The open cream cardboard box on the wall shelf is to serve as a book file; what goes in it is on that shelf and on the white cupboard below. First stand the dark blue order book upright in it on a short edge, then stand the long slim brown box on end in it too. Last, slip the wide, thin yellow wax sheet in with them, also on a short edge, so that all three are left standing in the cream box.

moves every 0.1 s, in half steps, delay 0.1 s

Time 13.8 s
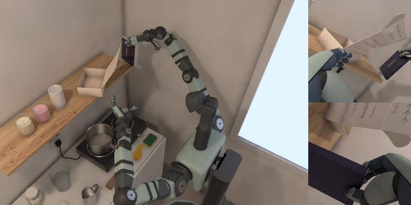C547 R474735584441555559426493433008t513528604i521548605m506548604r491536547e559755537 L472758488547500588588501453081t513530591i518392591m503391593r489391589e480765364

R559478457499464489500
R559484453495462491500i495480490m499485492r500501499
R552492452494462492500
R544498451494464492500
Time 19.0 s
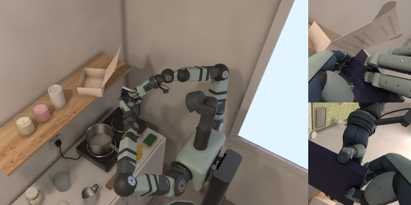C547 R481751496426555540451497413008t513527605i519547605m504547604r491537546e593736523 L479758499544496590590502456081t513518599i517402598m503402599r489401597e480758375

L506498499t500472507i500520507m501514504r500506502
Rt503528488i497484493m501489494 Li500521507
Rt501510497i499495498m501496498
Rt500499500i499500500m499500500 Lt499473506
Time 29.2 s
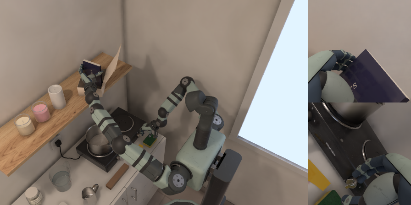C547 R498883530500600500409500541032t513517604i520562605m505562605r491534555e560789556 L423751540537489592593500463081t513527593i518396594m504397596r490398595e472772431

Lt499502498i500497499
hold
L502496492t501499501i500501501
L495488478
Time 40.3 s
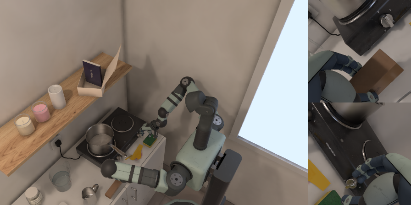C547 R498882530500600500409500541032t513517604i520562605m505562605r491534555e560789556 L461902459506599510584500446033t513483604i519438605m504438605r491464547e460792412

L501472468500504487500e500468448
L499442439499508473500e507436401
L498416433505508470500
L497406443512506471500
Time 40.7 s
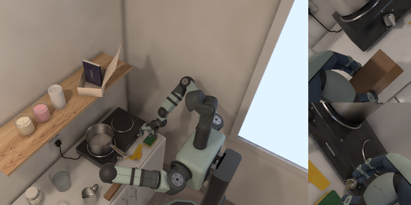C547 R498883530500600500409500541032t513517604i520562605m505562605r491534555e560789556 L461892450521597511581489443033t512483604i519438605m504438605r491464547e461781395

L495398464517504473500
L494394480521504475500
L496392497525506478500
L498394513528506481500
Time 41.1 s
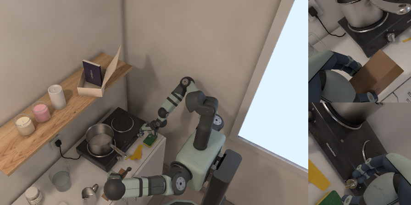C547 R498882530500600500409500541032t513517604i520562605m505562605r491534555e560789556 L461870446539589524577483438033t512483604i519438605m504438605r491464547e472770373

L491398525530508484500
L487402534526508486500
L480404540524506490500
L474406545520502491500e507494496
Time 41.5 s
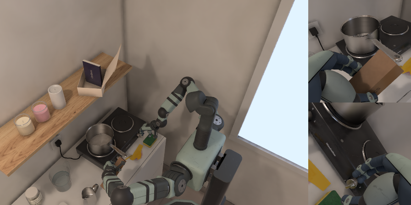C547 R498882530500600500409500541032t513517604i520562605m505562605r491534555e560789556 L458849453549578539572489431033t512483604i519438605m504438605r491464547e478766366

L470408545518500495500e504492503
L466408543514496497500e503486510
L464408539512492498500
L465406537511490499500
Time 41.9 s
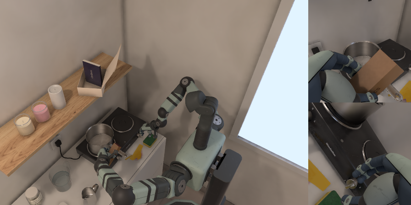C547 R498882530500600500409500541032t513517604i520562605m505562605r491534555e560789556 L450829462550572549574494432033t512483604i519438605m504438605r491464547e479764367

L466404534512488501500
L467404531513488500500
L468404529513486500500
L471402527512486498500
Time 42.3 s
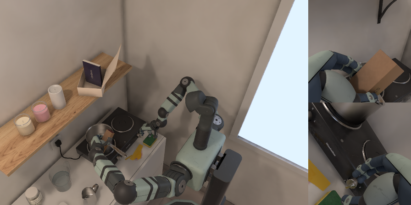C547 R498882530500600500409500541032t513517604i520562605m505562605r491534555e560789556 L442809469546566559579499439033t512483604i519438605m504438605r491464547e481760369

L475400525512486498500
L477398526515484499500t502465486i499518495
L479398525515484499500
L482398525516486496500
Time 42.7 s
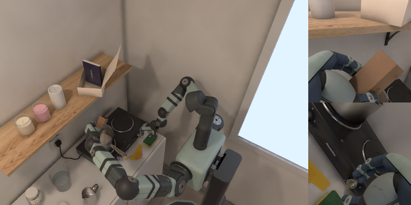C547 R498882530500600500409500541032t513517604i520562605m505562605r491534555e560789556 L436788475540559570586504448033t511483604i519438605m504438606r491464547e484755372

L486398525516486496500
L489398526518486495500
L492398527518486495500
L495400530520488494500
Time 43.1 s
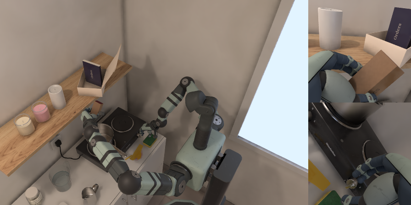C547 R498882530500600500409500541032t513517604i520562605m505562605r491534555e560789556 L433766481534548580590506458033t511483604i520438605m504437606r491464547e485751376

L499398532522488495500
L500400534522488495500
L502402538523490492500
L502404542524490490500
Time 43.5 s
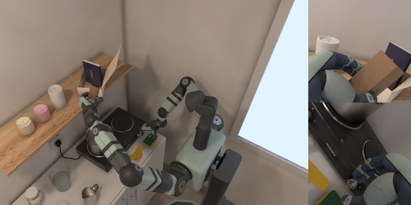C547 R498882530500600500409500541032t513517604i520562605m505562605r491534555e560789556 L432744489530533590594508466033t511483604i520438605m504437606r491464547e486748383

L502406546525490491500
L501410554527492490500
L498416560528492489500
L491424568530490489500t505465486m500519492
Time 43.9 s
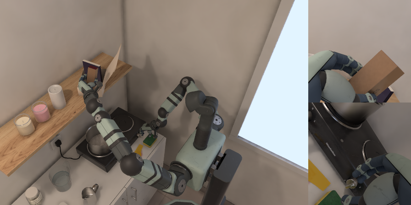C547 R498882530500600500409500541032t513517604i520562605m505562605r491534555e560789556 L431725500526514596596506473033t510483604i520438605m504437606r491464547e486746395

L478442577530488489500
L466464581530488489500
L461492575523488492500
L460516562514488497500
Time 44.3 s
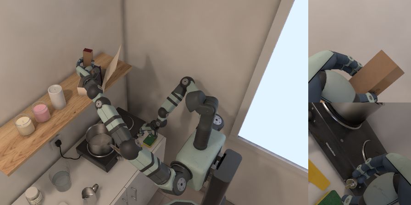C547 R498883530500600500409500541032t513517604i520562605m505562605r491534555e560789556 L423716517518493598598503482033t511483604i520438605m505438605r491464547e483749415

L466532547507492501500
L473538535503494501500
L486526516
hold
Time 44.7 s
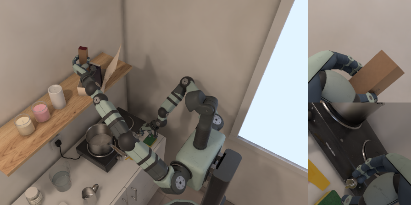C547 R498883530500600500409500541032t513517604i520562605m505562605r491534555e560789556 L417723526513490599599503487033t511483604i520438605m505438605r491464547e481755425

L504498495501500502500
hold
hold
hold
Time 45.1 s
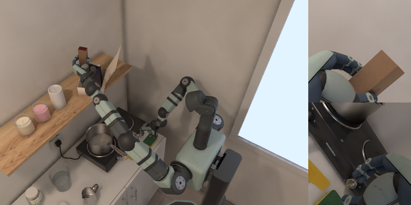C547 R498882530500600500409500541032t513517604i520562605m505562605r491534555e560789556 L417723525513490599599504487033t511483604i520438605m505438605r491464547e481755425

hold
hold
L504500495
Lt506465486
hold
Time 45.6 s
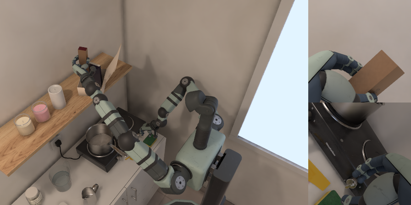C547 R498883530500600500409500541032t513517604i520562605m505562605r491534555e560789556 L417723526513490599599504487033t511483604i520438605m505438605r491464547e481755425

hold
L502526499502504495500
L499550503503506489500
L493560508504510491500
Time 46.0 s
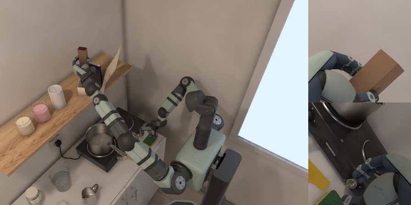C547 R498882530499600500409500541032t513517604i520562605m505562605r491534555e560789556 L417727526515489598599501485033t514483604i520438605m505438605r491464547e479756423

L492552515503514496500
L491550518500514500500
L495546516500514500500
L498538510500510500500
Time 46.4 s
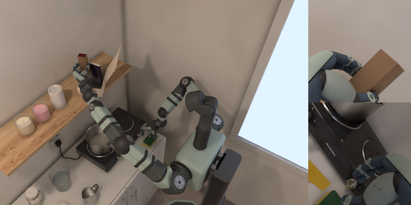C547 R498883530500600500409500541032t513517604i520562605m505562605r491534555e560789556 L415738530523488597597499477033t514483604i520438605m505438605r491464547e474764426

L502530504t502465486m500518493
L504524498501502502500
L504520495
hold
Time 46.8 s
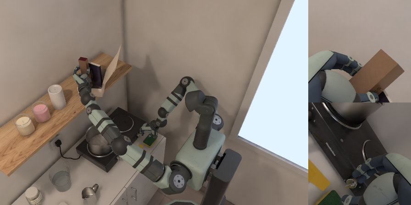C547 R498883530500600500409500541032t513517604i520562605m505562605r491534555e560789556 L414745531527488596596499473033t513483604i520438605m505438605r491464547e472767425

L503504496
hold
L502504499
hold
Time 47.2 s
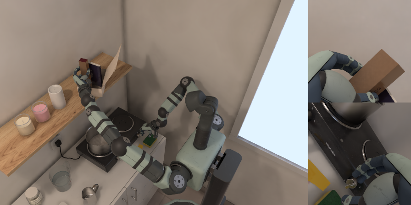C547 R498882530500600500409500541032t513517604i520562605m505562605r491534555e560789556 L414745531527487596596500473033t513483604i520438605m506438605r491464547e472767425

Lt502473491i499514497m499514495
Lt500490498i500505499m500505499
Lt500501500i500499500m500499500
hold
Li499499500
Lt499500500m500499500
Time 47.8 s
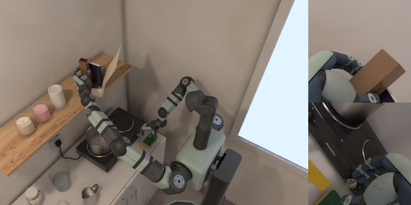C547 R498883530500600500409500541032t513517604i520562605m505562605r491534555e560789556 L414745531527487596596500473038t514486605i520436605m506436605r491464547e472767426

Lt499502500i500497500m500498500
Lt499507500i500493500m500493500r500501502
Lt499509500i500490500m500491500r500502505
Lt500510500i500489500m500489500r500502506
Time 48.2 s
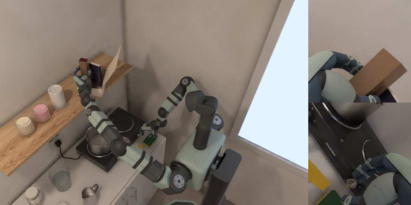C547 R498883530500600500409500541032t513517604i520562605m505562605r491534555e560789556 L414746531527488596596499473049t513492605i520430605m506430605r491465549e472767426

Li500492500r500501505
Li500496500r500500504
L503498494i499500500m500499500
L499494478i500501500
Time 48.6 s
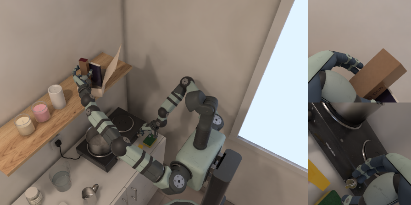C547 R498883530500600500409500541032t513517604i520562605m505562605r491534555e560789556 L414746531527488596596499473063t513498605i520422605m506423605r491466555e472767425

L494492458
L491490441
L493492431
L495494423
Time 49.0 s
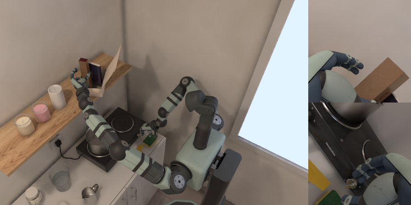C547 R498883530500600500409500541032t513517604i520562605m505562605r491534555e560789556 L412744521526487596596499473063t513498605i520423605m506423605r491466555e471764415

L497498427
L500500453
hold
L504500500
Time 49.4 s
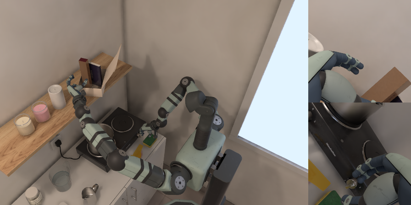C547 R498882530500600500409500541032t513517604i520562605m505562605r491534555e560789556 L412744510527487596596499473063t513498605i520423605m506423605r491466555e470762405

hold
hold
hold
hold
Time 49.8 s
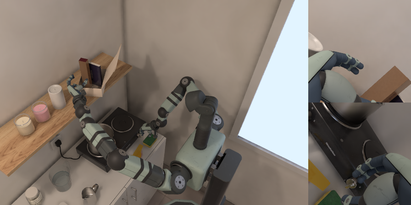C547 R498883530500600500409500541032t513517604i520562605m505562605r491534555e560789556 L412744511527487596596499473063t513498605i520423605m506423605r491466555e470762405

L503496496
L503496496
L504496498
hold
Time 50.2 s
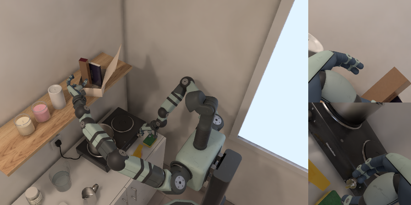C547 R498883530500600500409500541032t513517604i520562605m505562605r491534555e560789556 L412744510527487596596499473063t513498605i520423605m506423605r491466555e470762405

hold
Rt500499500i500501500
Rt500494501i499508501m499492495
Rt500484501i496518501m499482483
Rt500477500i495521500m500476467
Rt500478498i495519497m501483463
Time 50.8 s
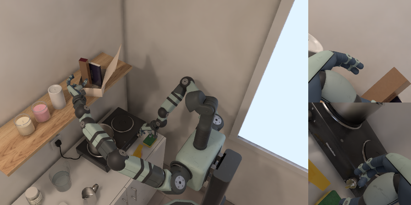C547 R498882530500600500409500541045t513503606i517578607m504544589r491534555e560789556 L412744510527487596596499473063t513498605i520423605m506423605r491466555e470762405

Ri496511497m501493475
hold
Rm500500497
hold
Rt500506501i500498500m500500499 L508500494499502498500t500499500i500501500m500502500
